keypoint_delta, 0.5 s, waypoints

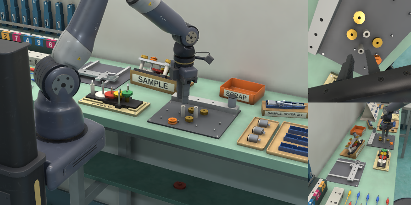R 106 715 1573, 0 100 1, 40 1 -92, 29. Base. Camera 782, 1 42 91, 100 -1 0

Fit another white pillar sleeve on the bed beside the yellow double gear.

R504508499502500499502500499 B500500500
